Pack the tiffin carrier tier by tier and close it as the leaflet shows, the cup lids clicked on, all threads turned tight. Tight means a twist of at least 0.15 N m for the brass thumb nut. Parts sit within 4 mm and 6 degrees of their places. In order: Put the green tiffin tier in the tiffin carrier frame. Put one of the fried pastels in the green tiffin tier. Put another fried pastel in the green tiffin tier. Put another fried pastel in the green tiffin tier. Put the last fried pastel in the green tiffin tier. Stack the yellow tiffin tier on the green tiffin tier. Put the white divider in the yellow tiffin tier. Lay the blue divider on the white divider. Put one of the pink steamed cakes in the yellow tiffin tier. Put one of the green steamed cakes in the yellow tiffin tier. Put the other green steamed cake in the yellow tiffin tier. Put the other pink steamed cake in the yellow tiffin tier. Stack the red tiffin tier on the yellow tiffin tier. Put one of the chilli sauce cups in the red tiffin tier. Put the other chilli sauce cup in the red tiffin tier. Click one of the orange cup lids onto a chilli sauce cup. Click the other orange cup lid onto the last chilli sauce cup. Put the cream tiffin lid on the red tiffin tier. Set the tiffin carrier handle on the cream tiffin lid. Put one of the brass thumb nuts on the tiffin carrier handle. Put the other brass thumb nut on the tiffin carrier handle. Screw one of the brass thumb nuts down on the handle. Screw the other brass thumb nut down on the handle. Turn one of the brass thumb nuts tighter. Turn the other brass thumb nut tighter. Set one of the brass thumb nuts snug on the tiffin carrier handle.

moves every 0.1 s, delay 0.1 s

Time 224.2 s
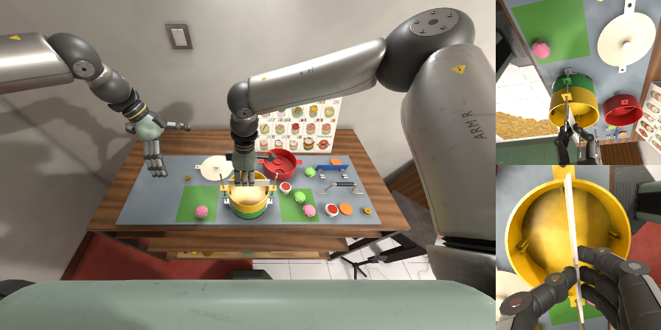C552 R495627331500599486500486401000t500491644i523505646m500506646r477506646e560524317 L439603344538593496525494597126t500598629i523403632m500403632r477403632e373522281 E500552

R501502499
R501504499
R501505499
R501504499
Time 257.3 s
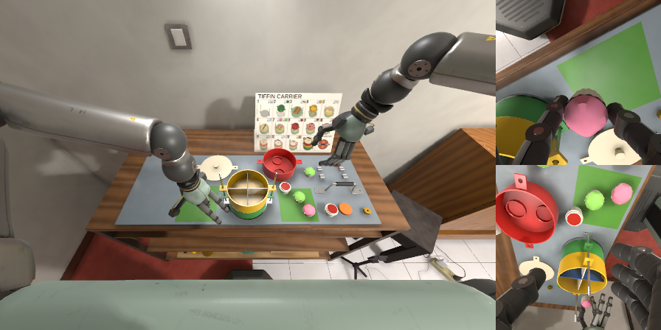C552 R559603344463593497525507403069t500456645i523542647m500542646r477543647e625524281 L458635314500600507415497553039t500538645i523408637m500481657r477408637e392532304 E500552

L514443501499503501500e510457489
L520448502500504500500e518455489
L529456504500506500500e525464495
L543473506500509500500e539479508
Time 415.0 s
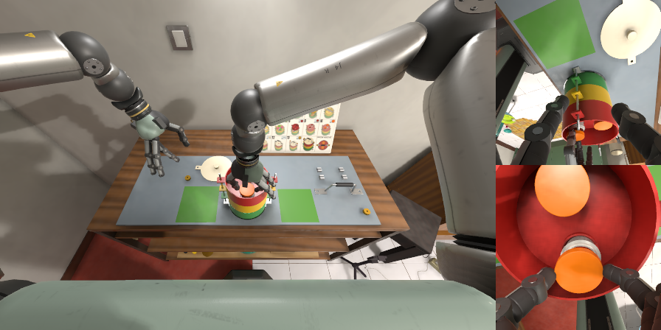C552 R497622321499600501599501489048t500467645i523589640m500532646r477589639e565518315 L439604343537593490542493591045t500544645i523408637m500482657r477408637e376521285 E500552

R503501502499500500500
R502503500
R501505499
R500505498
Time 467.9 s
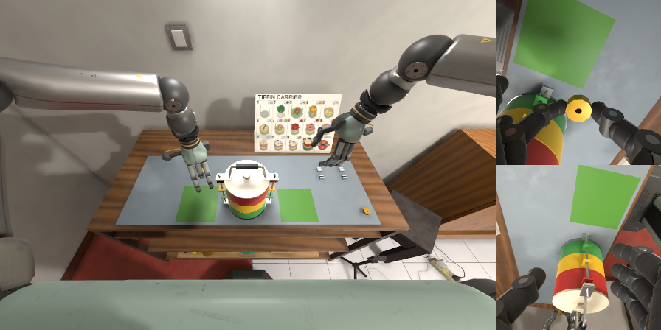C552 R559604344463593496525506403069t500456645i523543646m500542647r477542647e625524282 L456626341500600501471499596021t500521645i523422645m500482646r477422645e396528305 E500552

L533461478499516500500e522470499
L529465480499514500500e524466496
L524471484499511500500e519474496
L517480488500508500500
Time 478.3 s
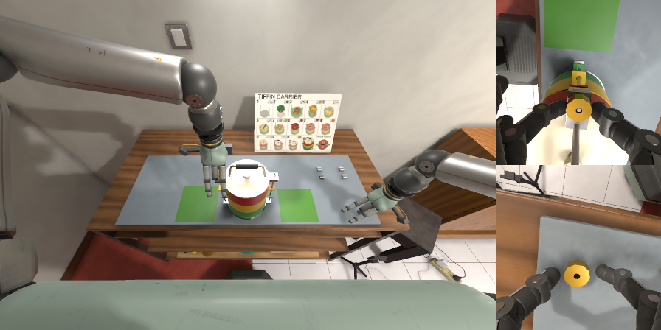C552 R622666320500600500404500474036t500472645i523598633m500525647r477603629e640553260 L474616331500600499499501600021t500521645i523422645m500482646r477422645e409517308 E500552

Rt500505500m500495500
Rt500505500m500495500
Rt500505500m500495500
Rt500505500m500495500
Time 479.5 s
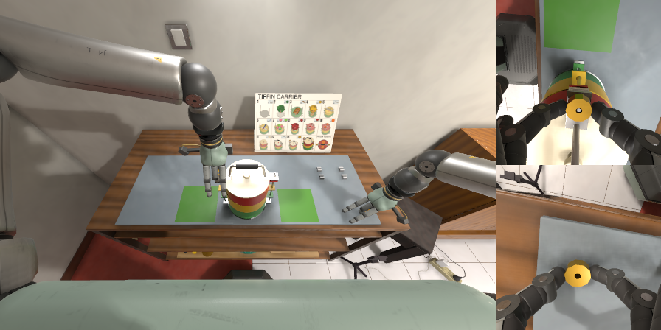C552 R622666320500600500404500474022t500478645i523592638m500518646r477594636e640553260 L474616331500600499499501600021t500521645i523422645m500482646r477422645e409517308 E500552

R499496499
R500490499r500497502
R495482500500498500500i500499501r500496503
R483476501500494500500
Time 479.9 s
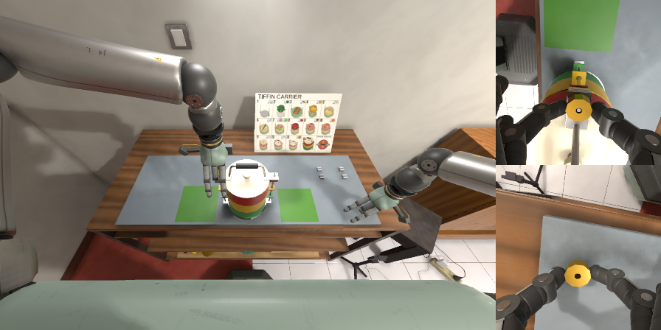C552 R622664320500600500404500473022t500478645i523589640m500518646r477589640e640553259 L474616331499600499499501600021t500521645i523422645m500482646r477422645e409517308 E500552

R470472503500490500500r500499501
R456470505500484500500r500502499
R448470505500481500500
R445469505500480500500
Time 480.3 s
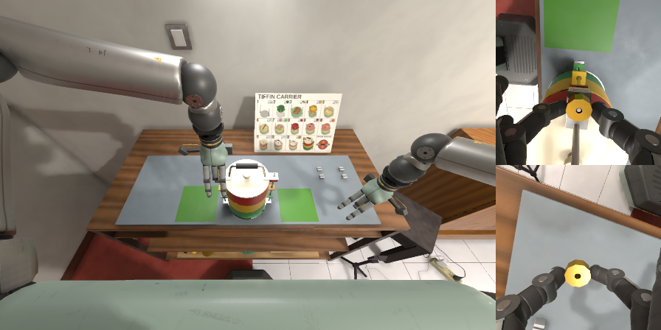C552 R607652322500600500410500456022t500478645i523587641m500518646r477588641e640551261 L474616331499600499499501600021t500521645i523422645m500482646r477422645e409517308 E500552

R445469506499480500500
R445470506499480500500e482483538
R445470506500480501500e478476538
R445469505500479501500e472471539
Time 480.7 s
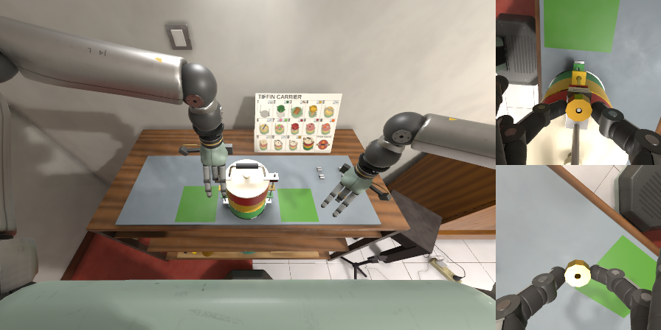C552 R583639324500600500428500431022t500478645i523587641m500518646r477589640e634545275 L474616331499600499499501600021t500521645i523422645m500482646r477422645e409517308 E500552

R445469505500479500500e467465539
R446470505500480500500e464467536
R445469506500480501500e461471533
R445470505499480501500e457467529
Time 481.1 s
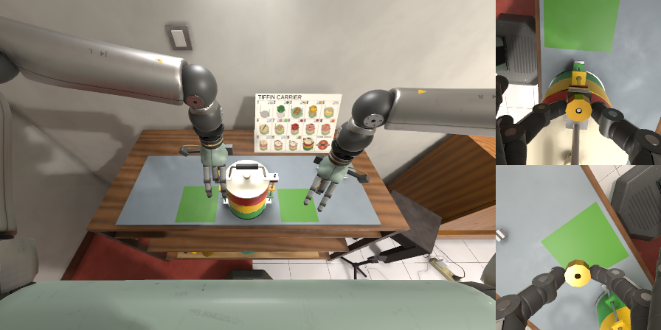C552 R560626327500600500453501412022t500479645i523587641m500518646r477589640e621532290 L474616331500600499499501600021t500521645i523422645m500482646r477422645e409517308 E500552

R446470506500480500500e455467526
R446469506500480500500e455475523
R448471506500480501500e457479518
R454474505500482501500
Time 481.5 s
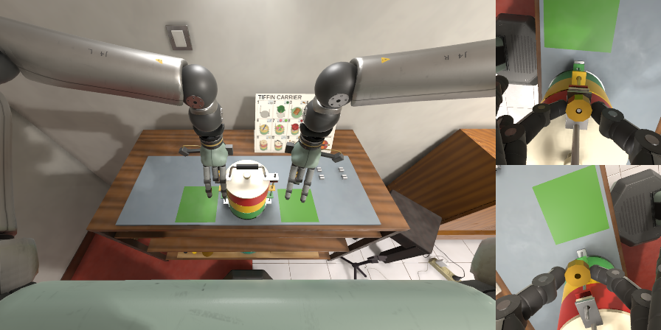C552 R536613330500600500481500402022t500479645i523587641m500518646r477589640e602518301 L474617330500600499499501600021t500521645i523422645m500482646r477422645e409517308 E500552

R465479503500487501500
R477486502500491500500
R487493501500495500500
R495497500
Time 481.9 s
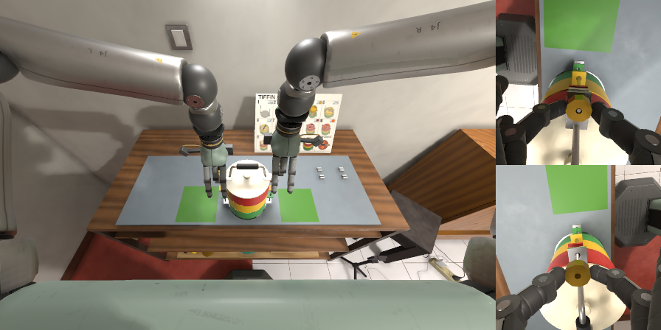C552 R522606332500600500500500400022t500479645i523587641m500518646r477589640e589512306 L474616330500600499499501600021t500521645i523422645m500482646r477422645e410517308 E500552

hold
R501499498
hold
hold
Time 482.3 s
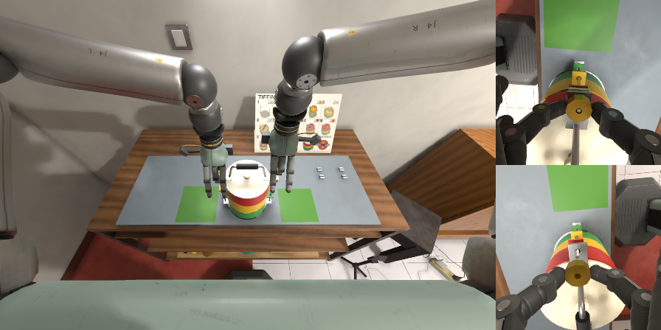C552 R521605332500600500500500400022t500479645i523587641m500518646r477589640e587512306 L474616330500600499499501600021t500521645i523422645m500482646r477422645e409517308 E500552

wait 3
R501500499
R501503499
R500504499
R500504499
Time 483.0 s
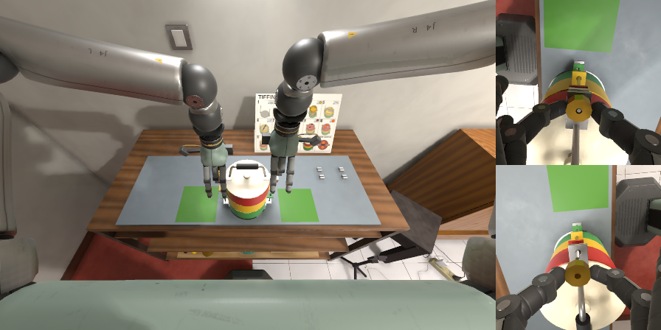C552 R522606332500600500500500400022t500479645i523587641m500518646r477589640e588512306 L474616330500600499499501600021t500521645i523422645m500482646r477422645e409517308 E500552

R500504499
R500505498500500499500
R500505498
R500504499
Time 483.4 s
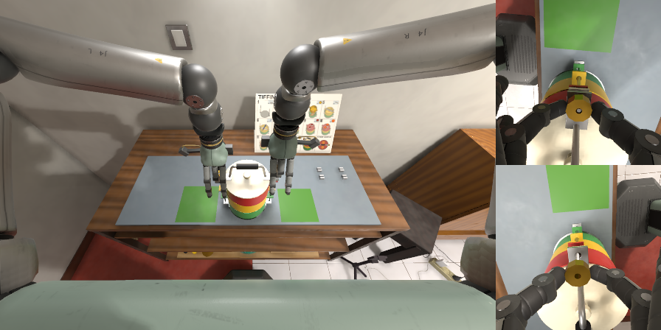C552 R522609332501600500500500400022t500479645i523587641m500518646r477589640e587513307 L474616330500600499499501600021t500521645i523422645m500482646r477422645e409517307 E500552

R500504499
R500505499
R500504499
R500503499
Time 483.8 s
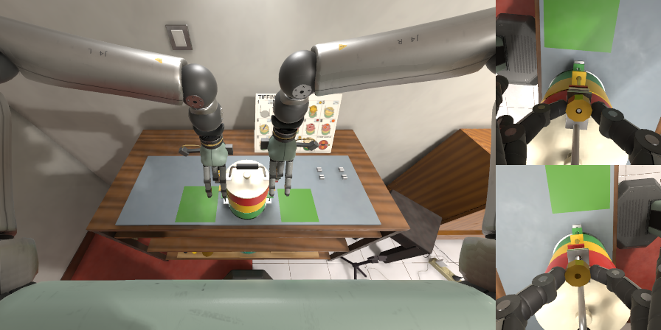C552 R522611332501600500500500400022t500479645i523587641m500518646r477589640e586514308 L474616330500600499499501600021t500521645i523422645m500482646r477422645e409517307 E500552

R500503499
R500503499
R500503499
R500504498
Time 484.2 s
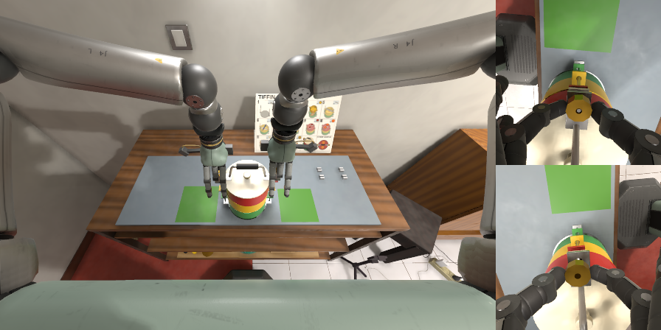C552 R522613332501600500500500400022t500479645i523587641m500518646r477589640e586516308 L474616330500600499499501600021t500521645i523422645m500482646r477422645e409517307 E500552

R500505498
R500505499
R500504499
R500503499
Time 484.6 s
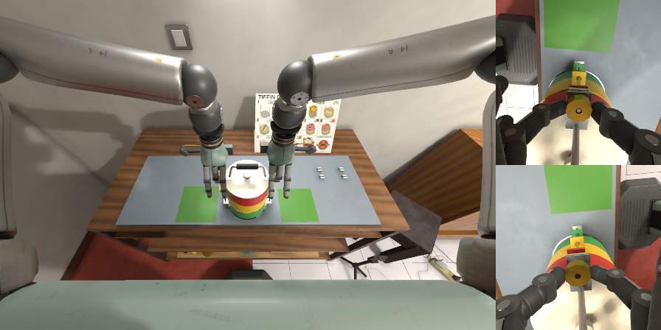C552 R521615332501600500500500400022t500479645i523587641m500518646r477589640e586517309 L474616330500600499499501600021t500521645i523422645m500482646r477422645e409517307 E500552

R500502499
R501501499
R501501499
hold
R500499499
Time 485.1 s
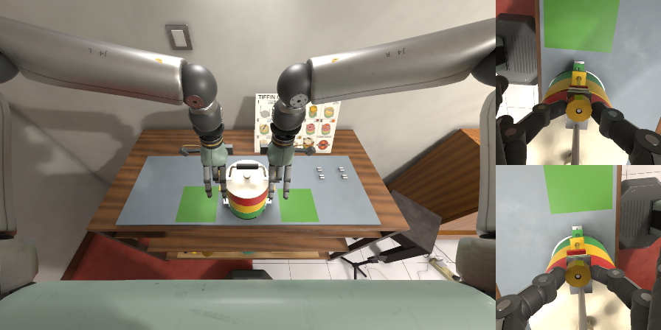C552 R521616332501600500500500400022t500479645i523587641m500518646r477589640e586518310 L474616330500600499499501600021t500521645i523422645m500482646r477422645e409517308 E500552

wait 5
Lm500509498
R501500498500497499500t500503499m500496499 L500499499500497500500t500496499m500504499
R501500498500493500500t500499500i500501500m500500501 L500499499500493500500t500501500m500500499
R501499499500483500500m500501500 L500499499500483500500m500500499
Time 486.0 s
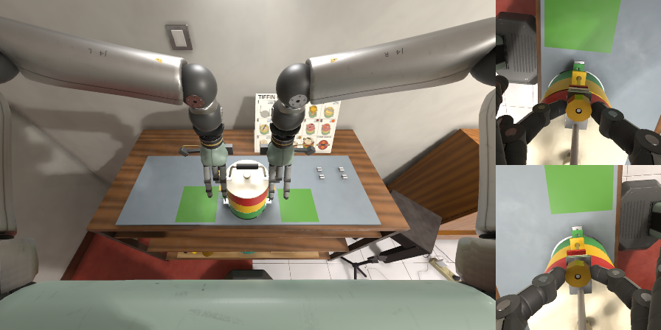C552 R521616332502600500503500400023t500478645i523587641m500519646r477589640e586518310 L474616331500600499496501600022t500521645i523422645m500481647r477422645e409517308 E500552

R501499499500473500500t500499500 L500499499501474500500t500501500m500499500
R501499498500462501500t500499500m500501499 L500499499501468500500t500501500
R500499498500453501500t500498500i500499501m500501500e498492497 L500499498500464500500t500502500m500499500e500503501
R500499499500449501500t500498500i500500501m500502500 L499499498500463500500t500504500m500498500e503493498
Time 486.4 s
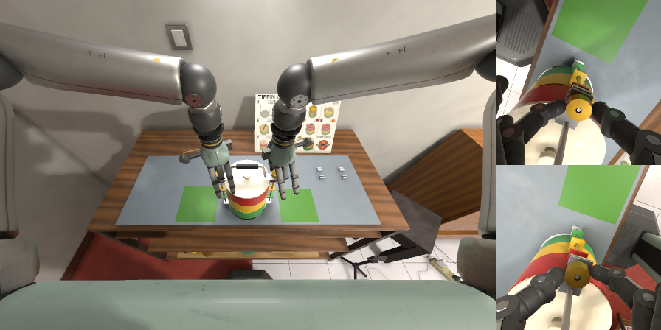C552 R522616332501600500547499412026t500477645i523588641m500520646r477589640e586516309 L474616331500600500457500590026t500523645i523422645m500479647r477422645e408519308 E500552

R501498499500451501500i500499501 L499499498500466500500
R501498498500469501500i500502498m500502500r500502498 L500499498500478500500t500501500i500492496m500498500r500492496
Ri500506496r500507495 Li500486492r500486492
Rr500509494 L500499500i500486492r500481488
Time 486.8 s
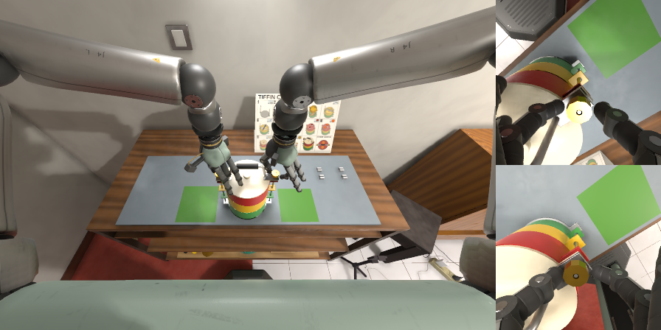C552 R522616332500600500587500451029t500475645i523587641m500522646r477589640e585513308 L474616330500600499425500566030t500526645i523419643m500478647r477418644e408518308 E500552

Li500487491r500487491
Rt500501500i500512490m500498500r500508493 Lt500498500i500486490m500502500r500488490
R499500499t500505500m500495500 L500499498500501500500t500494500m500505500
R499500500500502500500 L500499498500502500500m500505500
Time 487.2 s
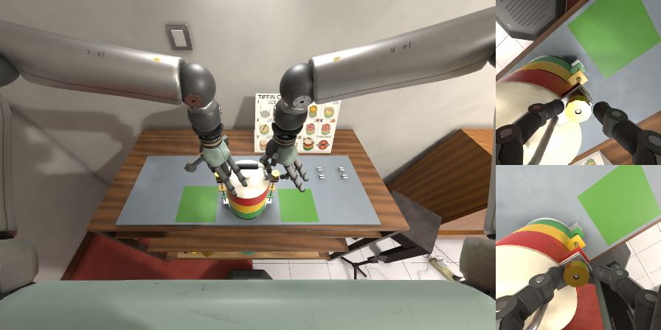C552 R522616332500600500587500450029t500475645i523596635m500522647r477598634e585513307 L474616330500600499425500567029t500524645i523401632m500478647r477401632e408518308 E500552

R499499500500504500500i500506495m500495500 L500499499500504500500t500494500m500505500
R500499499500507500500t500501500m500499500 L500500499500507500500t500498499m500502499
R500499499501513500500t500504499i500503497m500492498r500502498 L501500499500513500500t500495498i500501501m500508497r500500501
R500499499501521499500t500508497i500498501m500486494r500499501 L501499499500521500500t500491496i500505504m500515494r500502503e504494499
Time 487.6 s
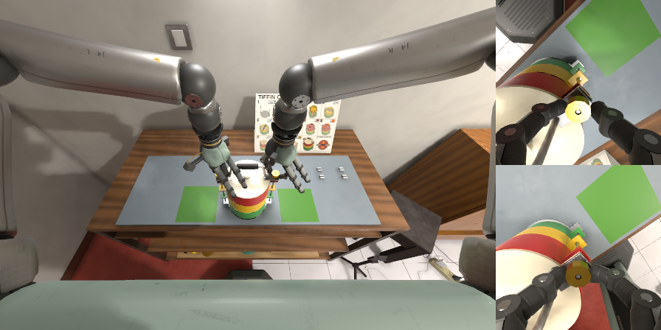C552 R522616332500600500582500443024t500478645i523601631m500519647r477600632e585513308 L474616330500600499431501573023t500521645i523397629m500481647r477398629e408518308 E500552

R500499498500535499500t500511496i500494505m500481492r500496504 L500499499500535500500t500488496i500508506m500518493r500506505
R500499498500548500500i500494505r500494505e502507503 L500499499500548500500r500506505
R500499499500554500500t500511496i500494505m500482493r500493505 L500499499500554500500t500488496i500506505r500506505
R500499499500554500500i500494505r500494505 L500498499500554499500i500507504r500506505e505491497
